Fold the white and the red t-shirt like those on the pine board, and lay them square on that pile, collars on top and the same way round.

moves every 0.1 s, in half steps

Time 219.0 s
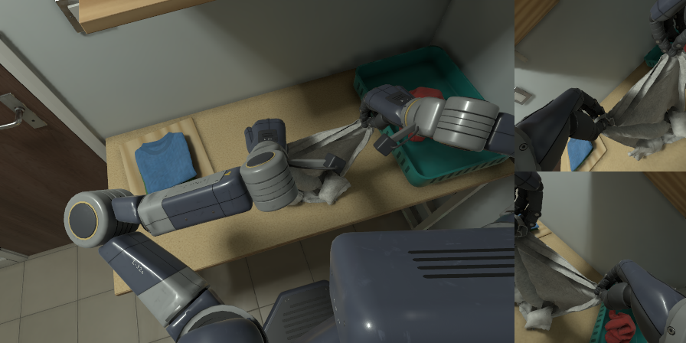C562 R548644352491598519459479589000t510554618i518549623m502561627r488551621l473552610e638625318 L498644338499598521505521402000t517457622i522443626m504445625r488449622l472447610e425622296

hold
hold
hold
hold
hold
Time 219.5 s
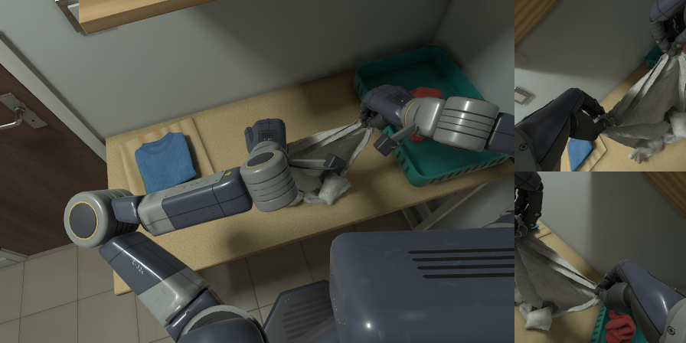C562 R548644352491598519459479589000t510554618i518549623m502561627r488551621l473552610e638625318 L498644338499598521505521402000t517457622i522443626m504445625r488449622l472447610e425622296

hold
hold
hold
hold
hold
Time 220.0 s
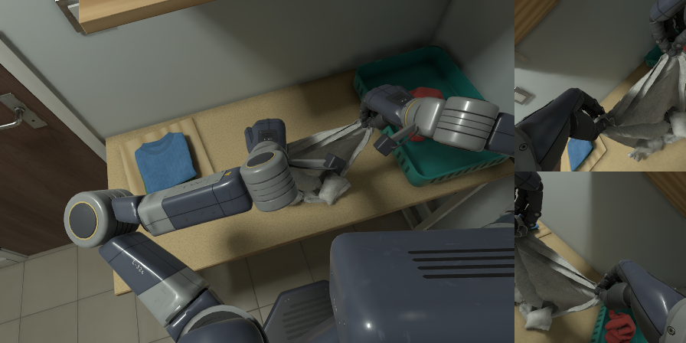C562 R548644352491598519459479589000t510554618i518549622m502561627r488551621l473552610e638625318 L498644338499598521505521402000t517457622i522443626m504445625r488449622l472447610e425622296

hold
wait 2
R494496494 L495496496e493494492
R489494492 L489494492497500499500
R483492489497500499500 L481492490
R476490486e472490531 L475490488497498499500e481492474
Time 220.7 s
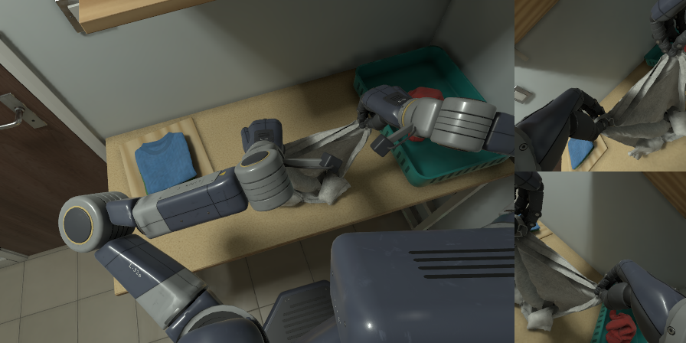C562 R546643351491598518459480589000t510554618i518549622m502561627r488551621l473552610e636623320 L496643337499598520505520402000t517457622i522443626m504445625r488449622l472447610e423621293

R471486484496500497500e458500544 L472488486e475476463
R470486482496500497500e451502547 L469486485496498500500e475484463
R469486480496500497500e447502545 L466486484e478498469
R470486482496500497500e445500541 L466484484496498500500
R471486484497500499500e454490529 L471486484496498500500
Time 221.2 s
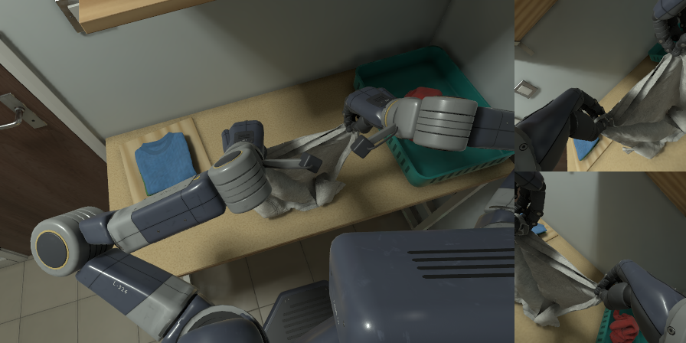C562 R538640347493599515459484590000t510554618i518549622m502561627r488551621l473552610e623623332 L488640334499599517507517402000t517457622i522443626m504445625r488449622l472447610e417618284

R476488486497500499500 L475490488497498499500
R484492488 L484492491
R488494491 L489492492498500501500
L494496494498500501500
hold
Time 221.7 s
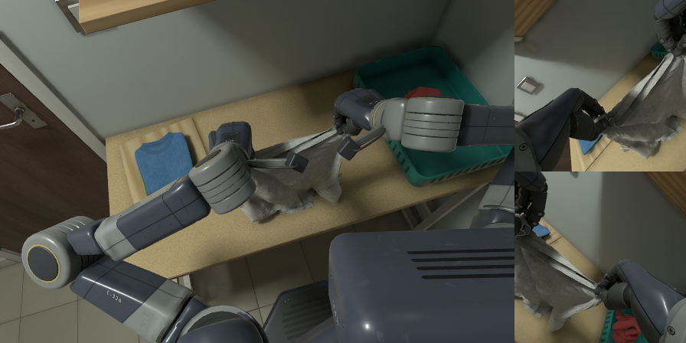C562 R533638344494599513459485590000t510554618i518549622m502561627r488551621l473552610e617619335 L483638331499599514508514401000t517457622i522443626m504445625r488449622l472447610e414619281

hold
hold
hold
hold
hold
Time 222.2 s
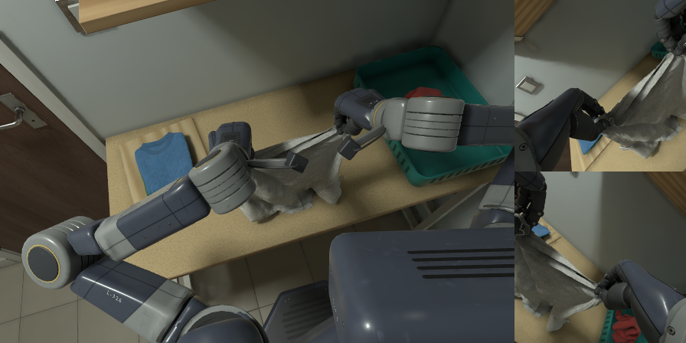C562 R533638345494599513459485590000t510554618i518549622m502561627r488551621l473552610e618619335 L483638331499599514508514401000t517457622i522443626m504445625r488449622l472447610e414619281

Le500508504
Le506526519
Le513540532
Le512530526
hold
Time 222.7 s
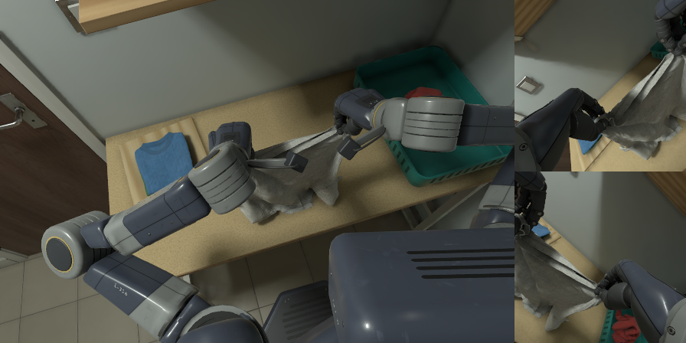C562 R533638345494599513459485590000t510554618i518549622m502561627r488551621l473552610e618619335 L483638331499599514508514401000t517457622i522443626m504445625r488449622l472447610e416625286

hold
hold
hold
hold
hold
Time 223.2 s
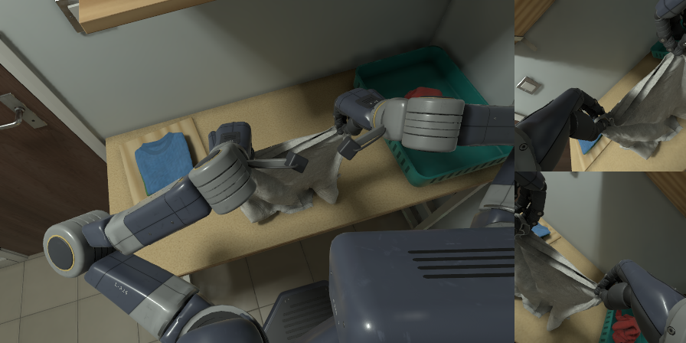C562 R533638345494599513459485590000t510554618i518549622m502561627r488551621l473552610e618619335 L483638331499599514508514401000t517457622i522443626m504445625r488449622l472447610e416625286

Re485520510
Re472538520
Re474538519
R499498498499500498500
hold
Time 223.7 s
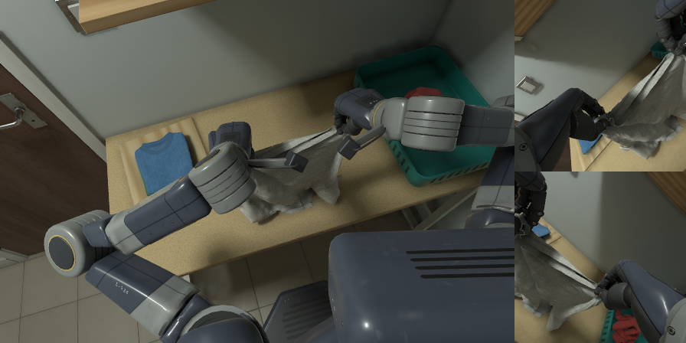C562 R533638345494599513459486590000t510554618i518549622m502561627r488551621l473552610e613625338 L483638332499599514508514401000t517457622i522443626m504445625r488449622l472447610e416626286

R501498497500500500500
hold
R501500497
hold
B493500500
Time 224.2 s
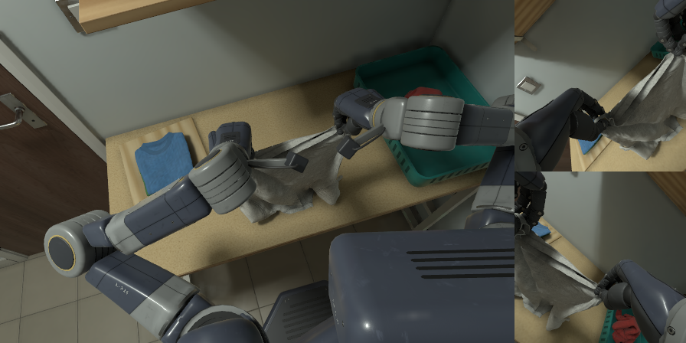C562 R533638345494599513459486590000t510554618i518549622m502561627r488551621l473552610e613625338 L483638331499599514508514401000t517457622i522443626m504445625r488449622l472447610e416626286

B481500500
B467500500
B455500499
B446500499
B442500499
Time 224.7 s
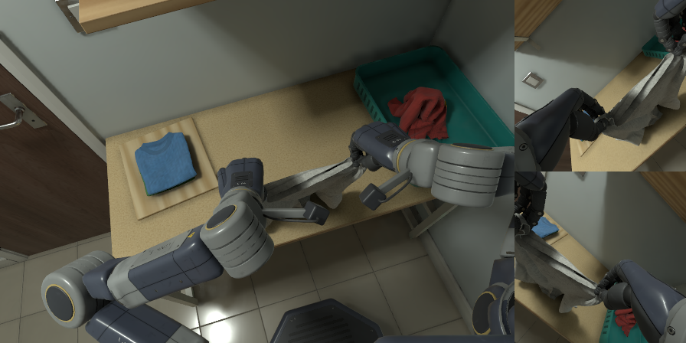C562 R539637322494599513459486590000t510554618i518549622m502561627r488551621l473552610e618625319 L489637309499599514508514401000t517457622i522443626m504445625r488449622l472447610e422625267

B442500500
B447500500
B455500500
B466500499
B479500499
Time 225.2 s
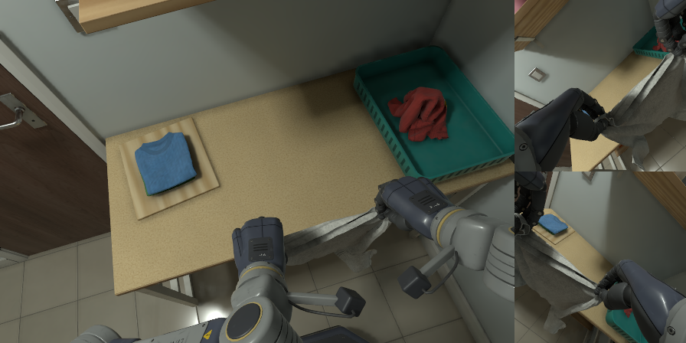C562 R546637297494599513459486590000t510554618i518549622m502561627r488551621l473552610e625625292 L496637284499599514507514401000t517457622i522443626m504445625r488449622l472447610e429626241

B492500500
hold
hold
hold
hold
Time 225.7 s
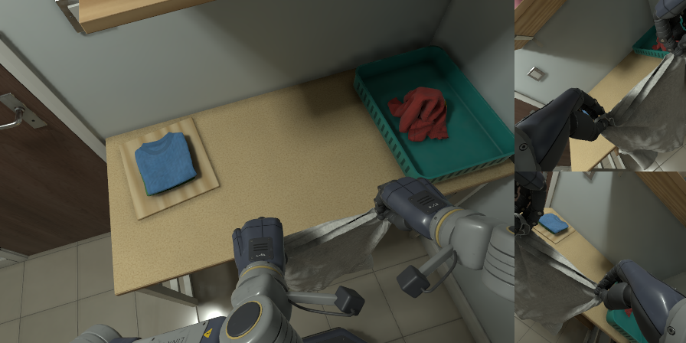C562 R546638298494599512459486590000t510554618i518549622m502561627r488551621l473552610e626625291 L495638285499599514508514401000t517457622i522443626m504445625r488449622l472447610e429626239

hold
hold
hold
hold
hold
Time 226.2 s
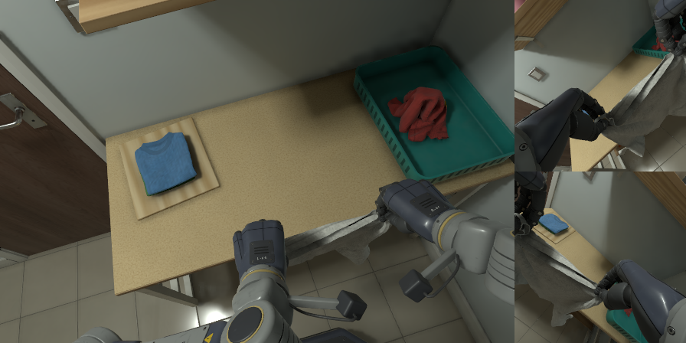C562 R546638297494599513459486590000t510554618i518549622m502561627r488551621l473552610e626625290 L496638284499599514508514401000t517457622i522443626m504445625r488449622l472447610e429626239

hold
hold
hold
hold
hold
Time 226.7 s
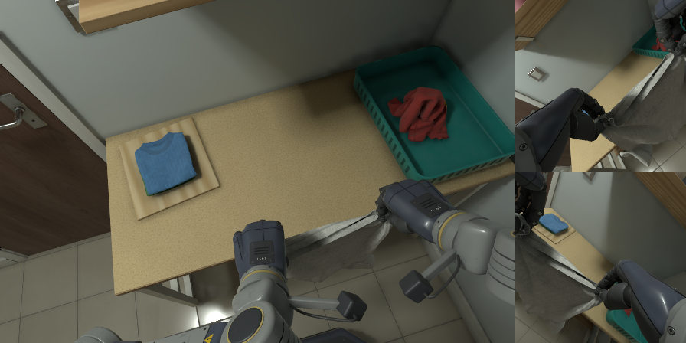C562 R546638297494599513459486590000t510554618i518549622m502561627r488551621l473552610e626625290 L496638284499599514507514401000t517457622i522443626m504445625r488449622l472447610e429626239

hold
hold
hold
hold
hold
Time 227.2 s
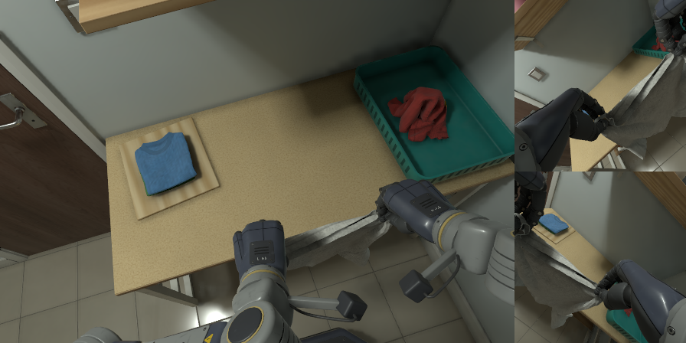C562 R546638297494599513459486590000t510554618i518549622m502561627r488551621l473552610e626625290 L496638284499599514508514401000t517457622i522443626m504445625r488449622l472447610e429626239

hold
hold
hold
hold
hold
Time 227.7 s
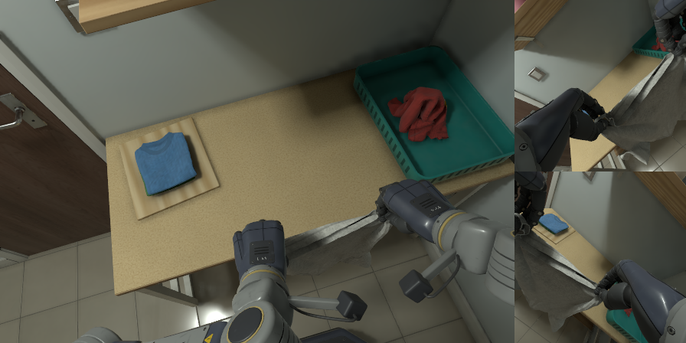C562 R546638297494599513459486590000t510554618i518549622m502561627r488551621l473552610e626625290 L496638284499599514508514401000t517457622i522443626m504445625r488449622l472447610e429626239

hold
hold
hold
hold
R501500497 L501500497
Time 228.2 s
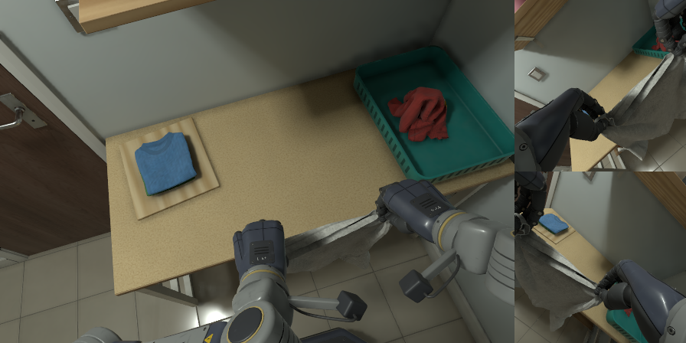C562 R546638297494599513459486590000t510554618i518549622m502561627r488551621l473552610e626625290 L496638284499599514508514401000t517457622i522443626m504445625r488449622l472447610e429626239

R501508497e507500496 L501508497e496498493
R501518497e514498492 L501516497e490498485
R502528499e523496488 L499528498e488496477
R500536500499500498500e528492485 L500538500498500501500e484492475
R498546501497500499500e525494484 L498546501497500499500e486496474
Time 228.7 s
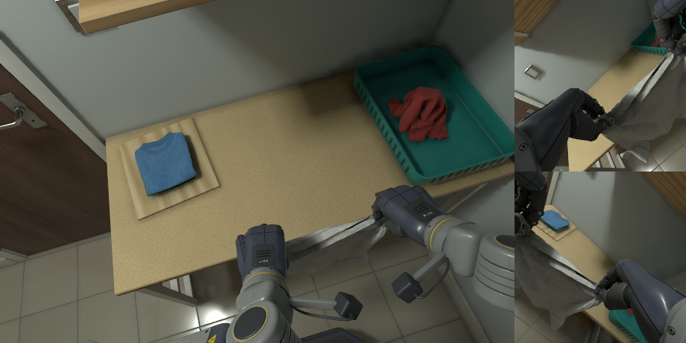C562 R546645297495599512459487590000t510554618i518549622m502561627r488551621l473552610e630624288 L495645284498599513507513401000t517457622i522443626m504445625r488449622l472447610e426624235

R499552503e519512489 L496552502e489512481
R500554504e511528496 L497554504497500499500e493526490
R498552505497500499500e509532500 L499552507
R498552508e506528499 L498552508
R498552508 L497552506
